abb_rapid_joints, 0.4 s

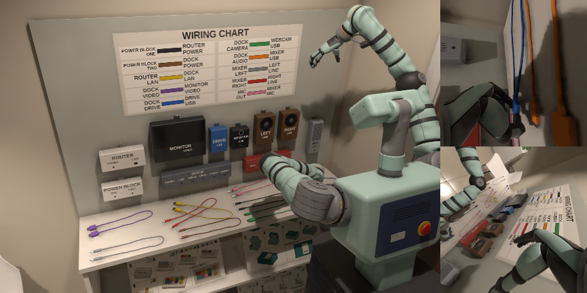R joints 142 43 -68 48 145 -118 -1, 535 -83 605, 44 -29 -85, 27 94 -18, 81, tips 13 -10 103, 18 89 104, 3 90 105. L joints 92 17 -99 80 53 -85 83, 581 -27 14, 40 49 -78, -80 60 -3, 5, tips 14 -26 90, 15 -51 90, 6 -37 57. Torso joints 200. Base. Camera -508 733 921, 82 -30 -48, -34 -94 1
T_ROB_R: MoveAbsJ [142.3,43.1,-68.4,47.9,145.0,-117.6,-1.2], vmax, fine, tool0;
T_ROB_R: g_MoveTo 80.6;
T_ROB_R: Set_thumb [12.6,-10.4,103.3];
T_ROB_R: Set_index [17.8,89.0,104.3];
T_ROB_R: Set_middle [3.4,89.6,105.3];
T_ROB_L: MoveAbsJ [92.1,16.9,-99.1,80.4,52.6,-85.1,83.4], vmax, fine, tool0;
T_ROB_L: g_MoveTo 4.9;
T_ROB_L: Set_thumb [13.9,-26.2,90.4];
T_ROB_L: Set_index [15.2,-50.5,90.5];
T_ROB_L: Set_middle [5.5,-36.8,57.3];
Set_torso [199.5];
Set_base [0.0,0.0,0.0];

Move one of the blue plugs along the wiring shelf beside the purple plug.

T_ROB_R: MoveAbsJ [142.4,43.1,-68.4,47.8,145.1,-117.7,-1.1], vmax, fine, tool0;
T_ROB_R: Set_thumb [12.6,-10.3,103.3];
T_ROB_L: MoveAbsJ [99.8,22.4,-94.6,90.7,63.0,-93.0,83.8], vmax, fine, tool0;
T_ROB_L: g_MoveTo 0.0;
T_ROB_L: Set_thumb [16.2,-38.3,83.8];
T_ROB_L: Set_index [17.0,-40.5,86.1];
T_ROB_L: Set_middle [5.6,-36.8,53.7];
